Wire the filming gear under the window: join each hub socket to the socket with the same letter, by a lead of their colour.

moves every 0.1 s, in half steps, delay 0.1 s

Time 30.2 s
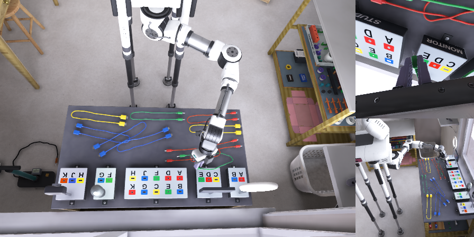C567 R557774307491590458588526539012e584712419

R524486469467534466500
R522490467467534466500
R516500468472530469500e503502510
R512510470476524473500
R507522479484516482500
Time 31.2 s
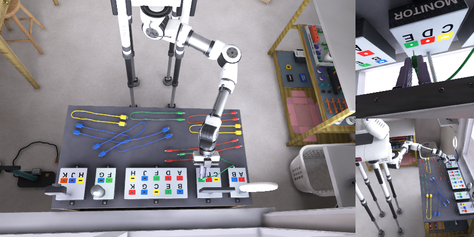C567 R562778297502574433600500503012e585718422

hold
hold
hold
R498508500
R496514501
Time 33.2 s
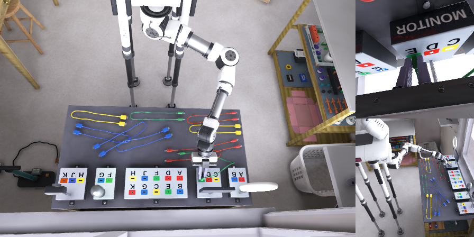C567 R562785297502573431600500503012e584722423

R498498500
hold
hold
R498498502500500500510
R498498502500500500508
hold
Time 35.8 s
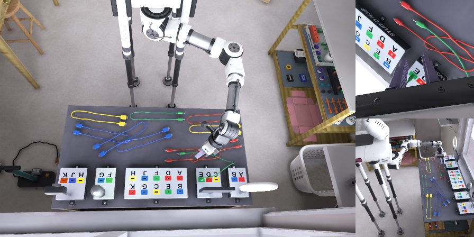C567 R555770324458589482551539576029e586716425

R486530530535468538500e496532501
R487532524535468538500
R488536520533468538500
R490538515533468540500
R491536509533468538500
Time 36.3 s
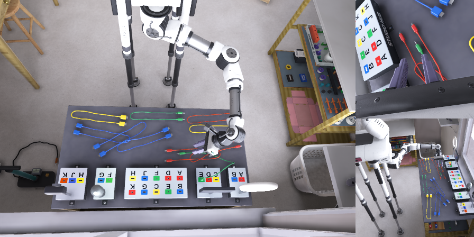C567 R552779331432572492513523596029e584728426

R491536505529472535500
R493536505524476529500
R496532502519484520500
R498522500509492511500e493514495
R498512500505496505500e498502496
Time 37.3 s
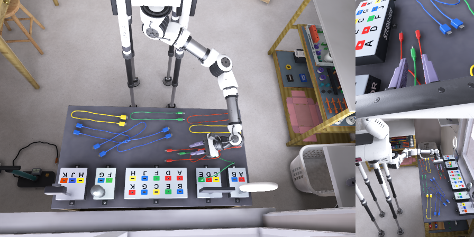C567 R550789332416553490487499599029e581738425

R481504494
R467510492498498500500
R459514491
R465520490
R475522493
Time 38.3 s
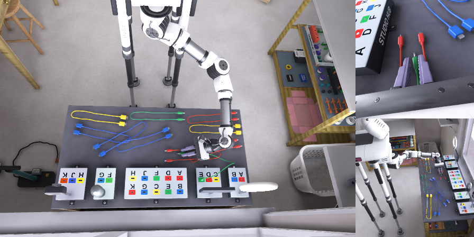C567 R540795330416553488486501599016e579743424

hold
R498500500500498500484
hold
R500500502
hold
hold
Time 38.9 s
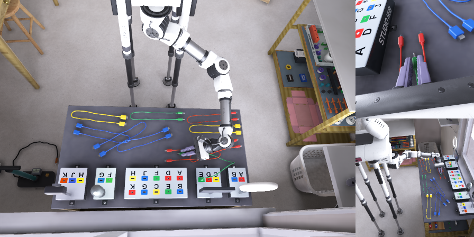C567 R540795330416553487485501599011e579743425

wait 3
R500492500498502498500
R500484498498504496500
R499472496493510491500e509470493
R497462492486516484500
R492460485479526474500
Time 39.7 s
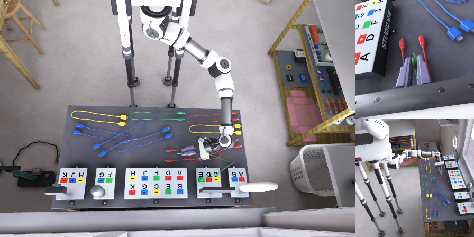C567 R539790329419558490493507599011e581738424

R487462477474532467500
R484468470471536463500
R484472466469536464500
R483476460469536464500e491450461
R483478458469536464500e489450461
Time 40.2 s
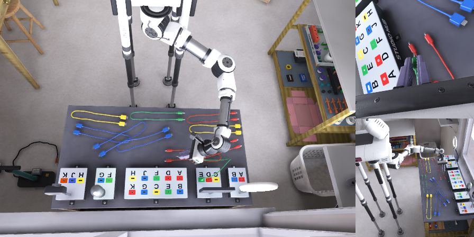C567 R535781321440579494530530591011e580725414

R480480456469536464500e487452463
R480482454469536464500
R482482454469536464500
R482484452469536464500
R482484450469536464500
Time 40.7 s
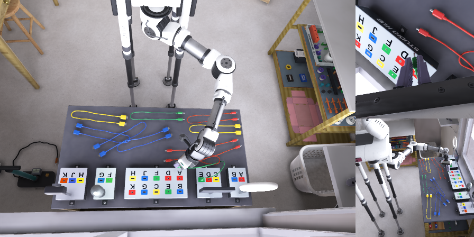C567 R530776309466593485568535564011e575714404

R479484448469536462500
R481486448467536462500e481464474
R481488448467536464500e478464472
R483488446469536464500
R483492446471536463500
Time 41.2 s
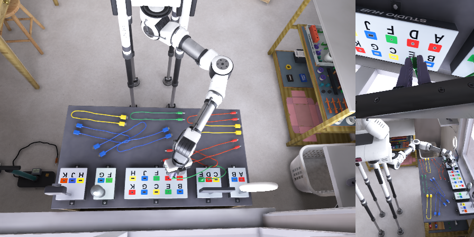C567 R525773295491593465594520527011e569705396

R485500447472532467500
R490508453474528471500
R495518464481520480500
R497524478488512487500
R501524490e493504493
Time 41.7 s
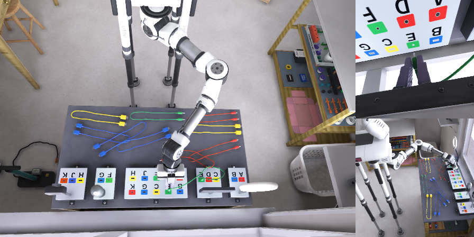C567 R522776284501585448600500503011e565706391

R499518496e495504495
hold
hold
hold
R500500500
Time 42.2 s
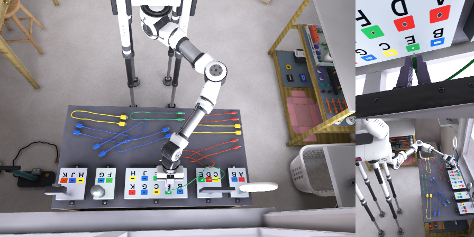C567 R522778283502585447600500503011e564707391

R500500500
R500508502
R500514502
R500514500500502500500
R500512500
R498514500
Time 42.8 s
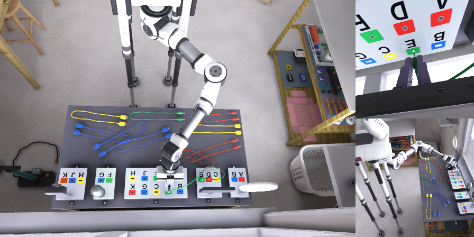C567 R522781283501585448600500502011e564708391

R498516500
R500516500
R500520500
R500524500
R500528500
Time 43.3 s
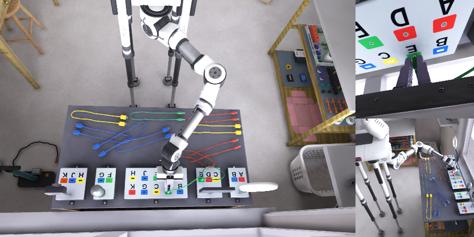C567 R522784283501585447600500502011e564711390

R500532500e496508497
R498534500
R498536500
R500534500
R500520500
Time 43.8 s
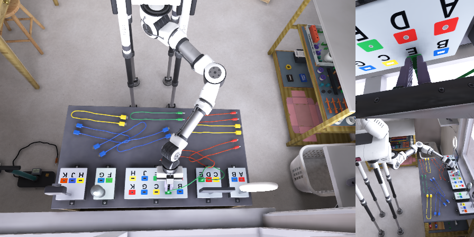C567 R522785283501584445600500502011e564711391

R500508500
R500502500
R498498500
hold
hold
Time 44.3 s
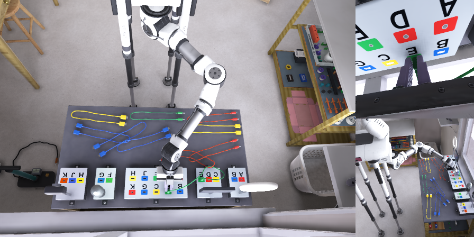C567 R522785283501585447600500502011e564711390

R500498500500500500510
R500498500500500500507
hold
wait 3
R500498502
R501490506
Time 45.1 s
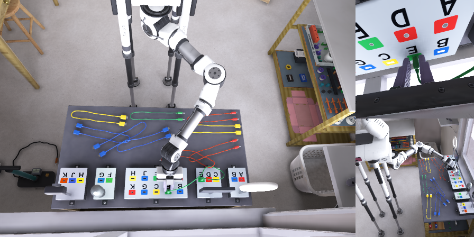C567 R522784283501585447600500502018e564710390

R503474512504502498500
R511456521509506495500e507458509
R524444533517512488500
R544440547528518480500
R564446556535524477500
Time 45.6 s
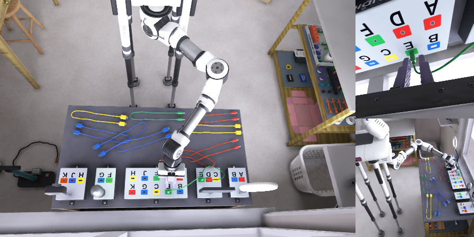C567 R526774289504589455600493496018e566699393

R580460560541528475500
R593472563543530472511e502460512
R599480566543530470500e502464512
R601488566543530470500e502472512
R603494566543530470500e499480504
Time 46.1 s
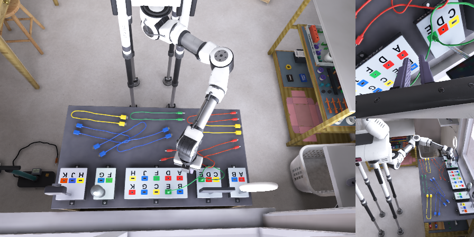C567 R549765306520597487590476464020e568690397

R605500563543530470500e499484504
R603504564543530470500e500492502
R603510562543530470500e500494502
R602516560543528470500e498496500
R598524556543528470500e498504496
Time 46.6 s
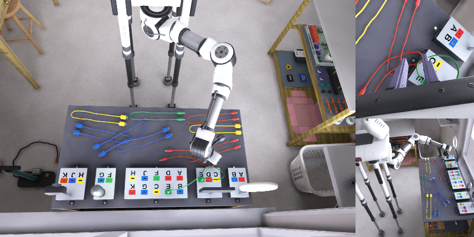C567 R576766323546588514569475432029e568687398

R594532555543530470500e501518496
R587544548541530473500e510542497
R576558541541530473500e507554493
R561566533537528473500e502560488
R539568521529522478500e498564486
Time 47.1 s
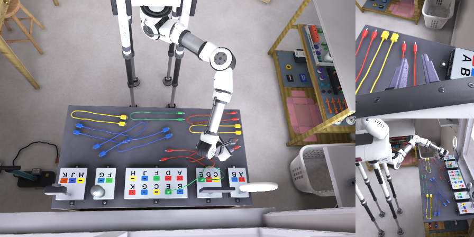C567 R599778336572564528542492410029e569698397

R521556509520516485500e494554485
R509536505511508491500e493532489
R502518502505504495500e495518493
R500506500
hold
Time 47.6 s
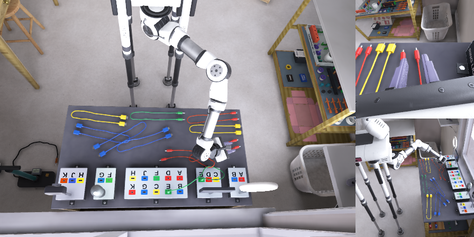C567 R604789338581552528532501405029e568706394

hold
hold
R508504501498500500496
R517510504e512514515
R529518508e519526520
R538524511498502500500
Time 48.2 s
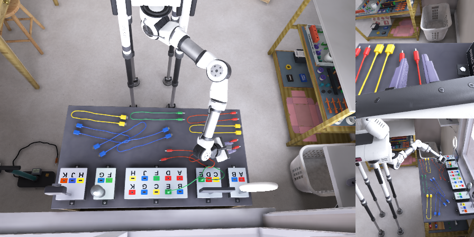C567 R606790338580553527532500405025e570709397

R533526508e515528520
R523524505e512536519
R513520504e508530513
R508514503e503514506
hold
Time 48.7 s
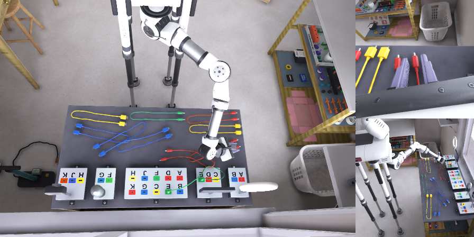C567 R613796340580553526532499405025e572716400

hold
hold
R500500500500500500475
hold
hold
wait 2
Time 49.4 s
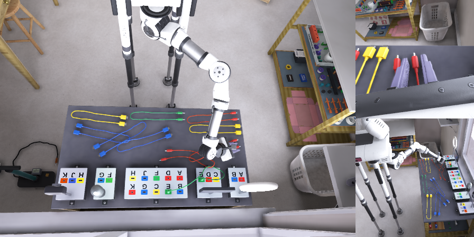C567 R613797340581553526531499405014e572716400

hold
R498496500
R498490500498498502500
R494480499495496505500
R486468498487490510500
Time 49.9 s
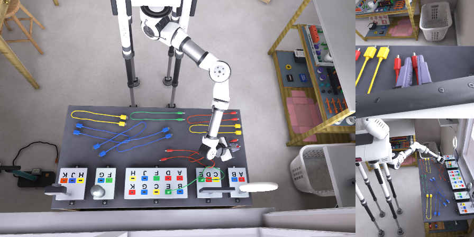C567 R613795340580554526532499405012e573714401

R473460493478484515500
R464456488471478522500
R456458483465474527500
R453460478463470527500
R450462472461470527500e513484523
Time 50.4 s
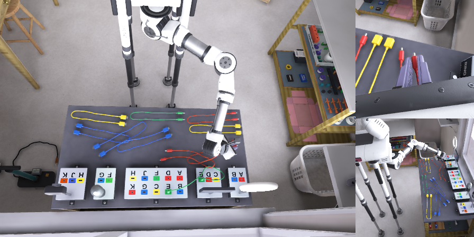C567 R604784337564574523550483415012e578708408

R448464468461470529500
R449464464461470529500
R449466462459470527500
R450468458459472527500
R450468456461472529500e510508519
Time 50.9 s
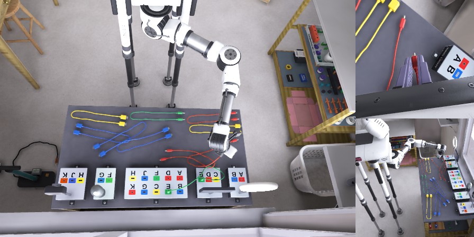C567 R590774328537593506577473442012e581708414

R452468452461470529500e508508515
R451468448461470527500
R455472445459472527500
R458472441459472527500
R464478438459472529500
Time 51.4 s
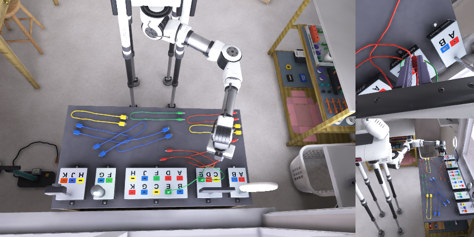C567 R577766315514597478595480474012e583713417

R470484435461472527500e498538502
R480498438465474525500e496540501
R487516447470480520500e496538502
R493536463479486513500e494542503
R497552480489492507500e494540503
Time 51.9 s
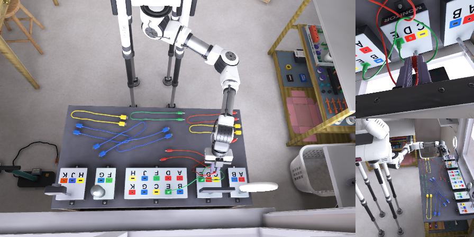C567 R571766299501587451600498500012e582724417

R499558490
R502554498
R500540500
R500526500
R500512500
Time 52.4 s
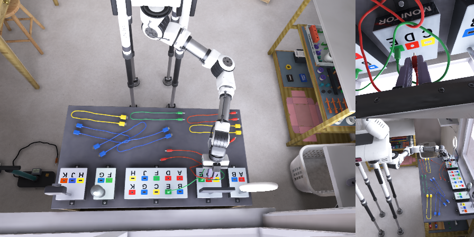C567 R571778297501586448600501502012e580731417

hold
hold
hold
R498504500
R498510500
R498512500
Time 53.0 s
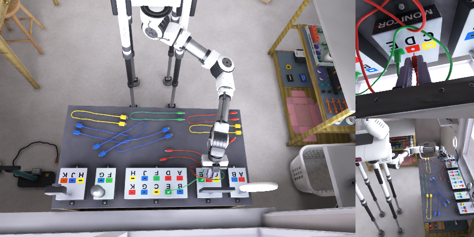C567 R571780297501586448600500502012e580732417

R500512500
R500514500
R500518500
R500522500
R500528502
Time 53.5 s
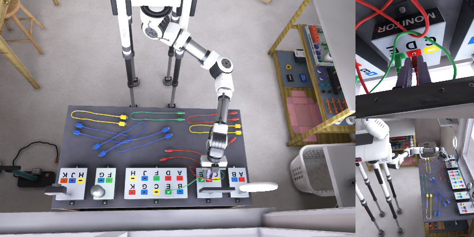C567 R571783297501585448600500502012e579734418

R498536500e496508499
R498542500
R498538500
R498532500
R498518500
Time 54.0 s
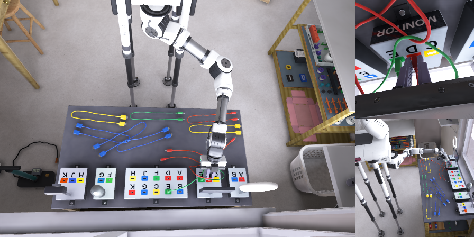C567 R571785297501584446600500502012e579734418

R500506500
R500500500
R498496500
hold
hold
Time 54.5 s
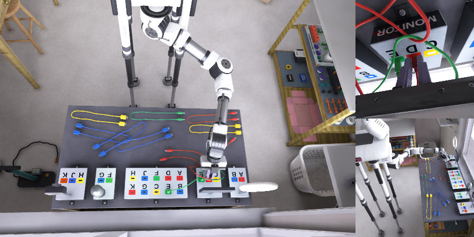C567 R571785297501586448600501502012e579734418

R500500500
hold
hold
hold
R500500500500500500510
R500500500500500500507
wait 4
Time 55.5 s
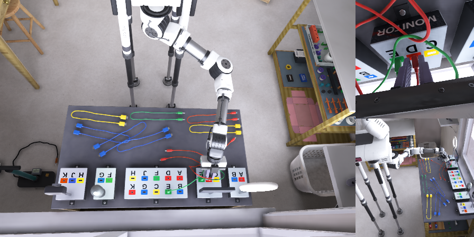C567 R571784297501586448600501502019e579734417

R500496502
R501488506
R501476510502502498500
R502462516505506495500
R505452524511512489500
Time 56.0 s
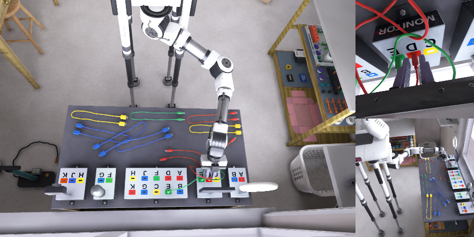C567 R571781299501586449600499501019e580731419

R510446535520518481500
R518450544527526474500e512430498
R525460555531530472500
R532474562532532470513
R535486568534534469500
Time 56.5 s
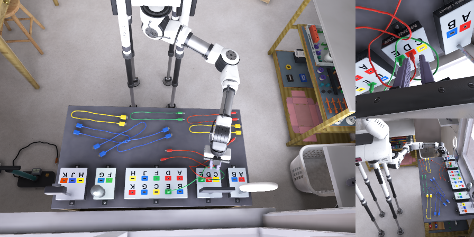C567 R576769310511594467596481478019e583715419

R539496570536534467500
R541504571534532467500
R541510569534532467500e506462517
R539514568534534467500e503458512
R539516566534534467500
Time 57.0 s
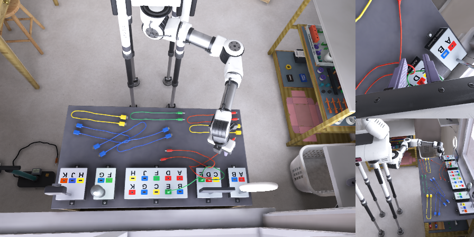C567 R586769329534594490575467442032e585705423

R541520565534532469500
R540522563534532469500
R538524562534532467500
R538526562534532467500
R538528558534534467500
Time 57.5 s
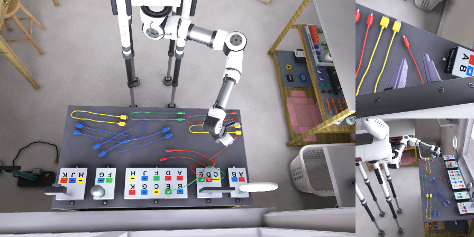C567 R597775346560580504543473414032e586699426

R537532554534534467500e498482500
R533536550532532470500e495486491
R528538543531530472500e497500490
R520540532525526477500e496512484
R513538521518518482500
